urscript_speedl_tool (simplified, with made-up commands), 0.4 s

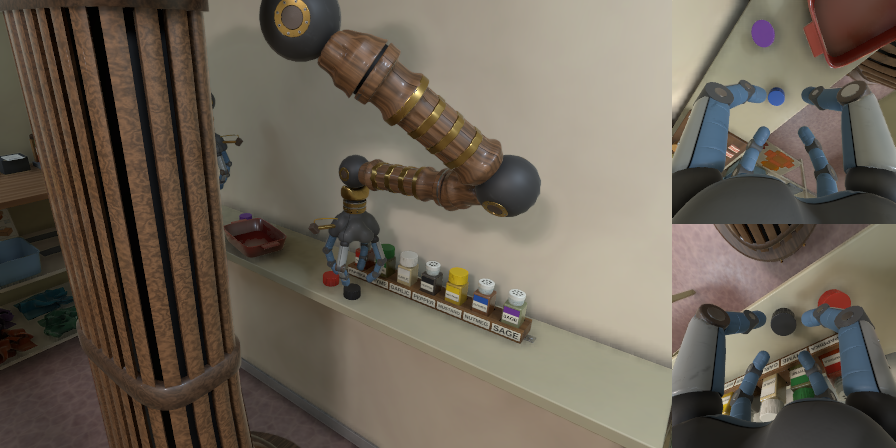R 51 597 1092, 1 100 0, 44 -1 90, 75, tips 0 -48 178, 47 0 179, 0 47 179, -47 0 179. L -443 496 1570, 1 100 0, 77 0 -64, 75, tips 0 47 179, 47 0 179, 0 -47 179, -47 0 179. Base. Camera 1531, 0 39 92, 100 -1 0

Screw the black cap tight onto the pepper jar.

right: speedl(in_tool([0.003, -0.003, 0.011, 0.00, 0.00, -0.06]), a=5)
right: rq_move(157)
right: set_thumb([0.000, 0.000, 0.000])
right: set_index([0.000, 0.000, 0.000])
right: set_middle([0.000, 0.000, 0.000])
right: set_ring([0.000, 0.000, 0.000])
left: speedl(in_tool([0.000, 0.000, 0.000, 0.00, 0.00, 0.00]), a=5)
left: rq_move(157)
left: set_thumb([0.000, 0.000, 0.000])
left: set_index([0.000, 0.000, 0.000])
left: set_middle([0.000, 0.000, 0.000])
left: set_ring([0.000, 0.000, 0.000])
set_base([0.000, 0.000, 0.000])
